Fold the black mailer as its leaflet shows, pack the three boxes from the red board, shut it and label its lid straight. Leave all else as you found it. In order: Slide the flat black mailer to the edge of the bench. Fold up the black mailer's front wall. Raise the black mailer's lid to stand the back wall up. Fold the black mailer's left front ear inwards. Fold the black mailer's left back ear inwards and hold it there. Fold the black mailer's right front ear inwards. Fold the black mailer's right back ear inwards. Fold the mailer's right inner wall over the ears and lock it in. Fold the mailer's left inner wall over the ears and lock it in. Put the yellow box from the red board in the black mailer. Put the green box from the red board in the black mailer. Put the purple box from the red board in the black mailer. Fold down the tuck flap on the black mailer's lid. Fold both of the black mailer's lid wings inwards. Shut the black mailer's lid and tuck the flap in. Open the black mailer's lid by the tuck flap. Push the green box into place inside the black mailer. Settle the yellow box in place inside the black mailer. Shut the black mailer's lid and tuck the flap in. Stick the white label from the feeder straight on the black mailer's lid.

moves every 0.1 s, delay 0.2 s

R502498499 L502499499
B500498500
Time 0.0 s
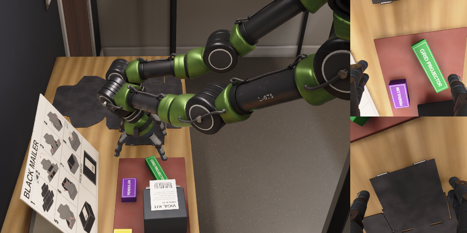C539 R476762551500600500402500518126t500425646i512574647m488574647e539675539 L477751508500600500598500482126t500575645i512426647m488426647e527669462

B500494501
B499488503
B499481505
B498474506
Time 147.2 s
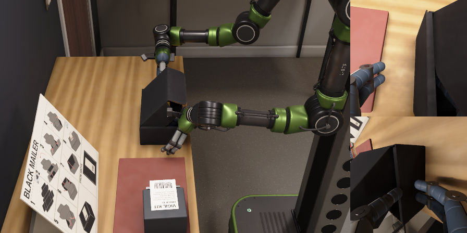C539 R491754606499569428494572569020t500481645i512518647m488518647e571707638 L497763539442581504499494600077t500548645i512454647m488453647e616717518

L500502509
L500501506
L501496503t500502500
L502491501
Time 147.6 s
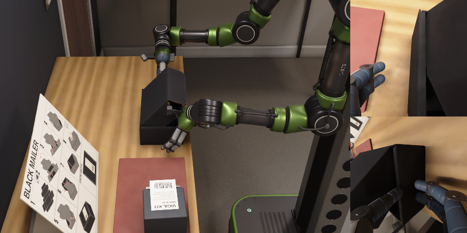C539 R491754606499569428494572569020t500481645i512518647m488518647e571707638 L497763542442581504498494600076t500547645i512454647m488453647e616717518

L502490501t500502500
L502492500
Lt500499500
Lt500499500
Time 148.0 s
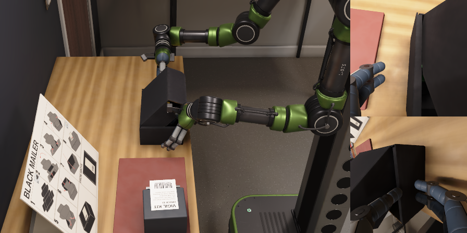C539 R491754606499569428494572569020t500481645i512518647m488518647e571707638 L498761542442582504498495600078t500549645i512454647m488453647e616717518

hold
Rt500511498
L501499499
L505494495
R501505498 L510489491
Rt500511497 L514483490
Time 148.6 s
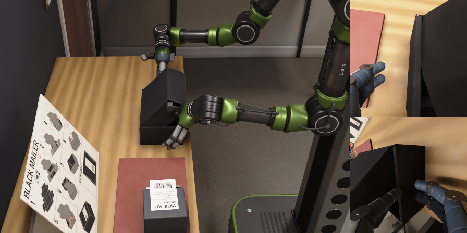C539 R491754606499569428494572569020t500481646i512518647m488518647e571707638 L498761542442582503498495600078t500548645i512454647m488453647e616717518

L517479491
L518477493
Rt500510496 L516477494
L512483496
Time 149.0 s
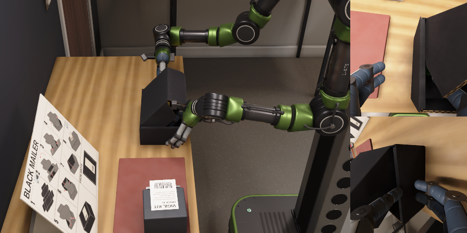C539 R491754606499569428494572569020t500481646i512518647m488518647e571707638 L502756539442582504499495600077t500548645i512454647m488453647e620717518

L507490497
hold
hold
hold
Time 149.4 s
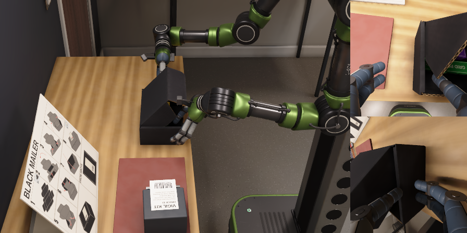C539 R491754606499569428494572569020t500481645i512518647m488518647e571707638 L505751538442582504499495600077t500548645i512454647m488453647e623717518

Rt500509498 L494509502499501502500
L488519504499503504500
L481527504499503505500
L479530503
L481526501
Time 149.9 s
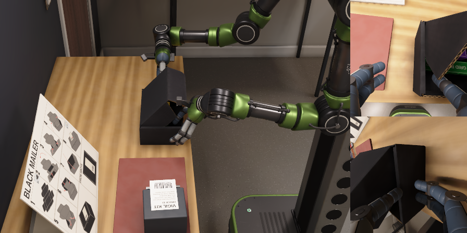C539 R491754606499569428494572569020t500481645i512518647m488518647e571707638 L504752538441581504499495600077t500548645i512454647m488453647e623717518

L485522500
L491518499
L495515499
L499511499
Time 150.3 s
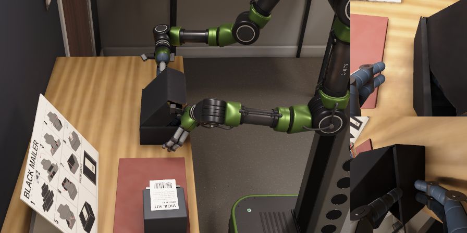C539 R491754606499569428494572569020t500481645i512518647m488518647e571707638 L498761539439579504501496600077t500548645i512454647m488453647e618717518

hold
hold
hold
L500505501499500499500
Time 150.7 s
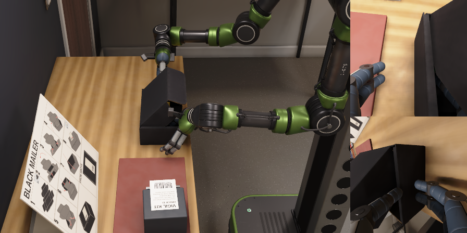C539 R491754606499570428494572569020t500481645i512518647m488518647e571707638 L497763539438579505502495600078t500548645i512454647m488453647e617717518

L500505503
L500505505
L500505506t500500501
L500505507
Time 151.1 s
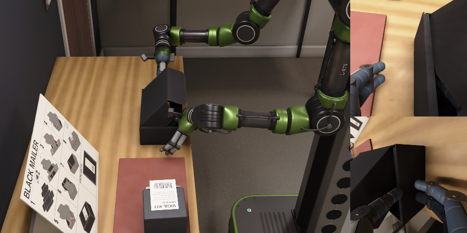C539 R491754606499570428494572569020t500481645i512518647m488518647e571707638 L497763539438578506502494600077t500547645i512454647m488453647e617717518

L499505507t500503501
Rt500508498 L499505508t500504501
L500505508t500505501
hold
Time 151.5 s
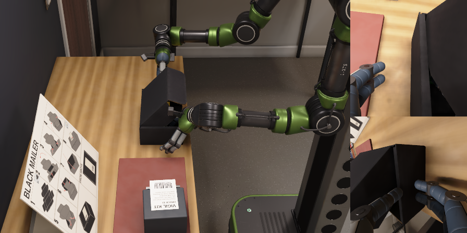C539 R491754606499570428494572569020t500481645i512518647m488518647e571707638 L497763541438578506502493600075t500545646i512454647m488453647e617717518

Lt500506500
Lt500506500
Lt500506500
hold
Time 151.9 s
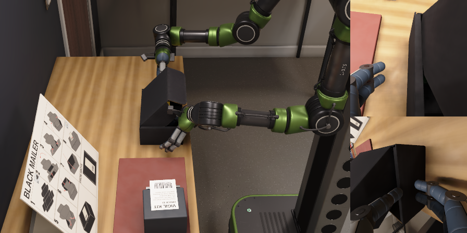C539 R491754606499570428494572569020t500481645i512518647m488518647e571707638 L497763542438578506502493600076t500547646i512454647m488453647e617717518

Rt500508498 Lt500505500
hold
Rt500507498 L501505501
Lt500502500
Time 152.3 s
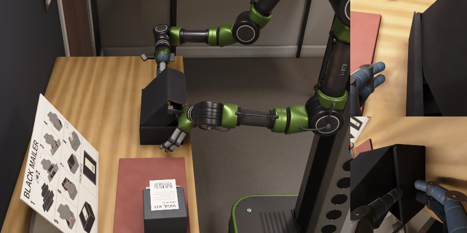C539 R491754606499569428494572569020t500481645i512518647m488518647e571707638 L497763542438578506501493600080t500550646i512454647m488453647e617717518

Lt500501500
Lt500502500i500497500m500497500
L501501500
L500495499
Rt500507499 L501493498500498499500t500506500i500495500m500496500
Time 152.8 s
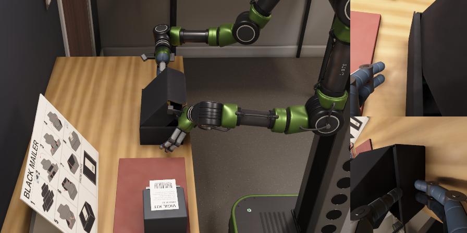C539 R491754606499570428494572569020t500481645i512518647m488518647e571707638 L497764543438578506502493600082t500551646i512452647m488452647e617717518

L503495496504494498500t500504500i500498500m500498500
L507498495507489496500t500505500i500494500m500494500
L509501495510485494500t500501500i500497500m500497500
Rt500509498 L511502497509483494500t500504500i500493500m500493500
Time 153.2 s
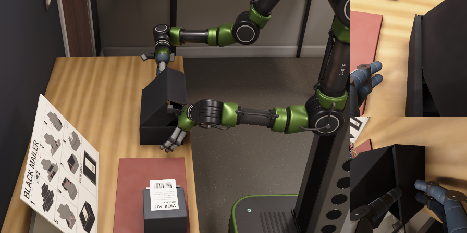C539 R491754606499569428494572569021t500480646i512518647m488518647e572707638 L497762542439579505499492600090t500556646i512449647m488449647e617717518

R501505498 L513501499509481496500t500501500i500497500m500497500
L515500501508481496500t500505500i500494500m500493500
L516498501508480496500t500502500i500498500m500498500
L516497500508480494500t500506500i500493500m500494500
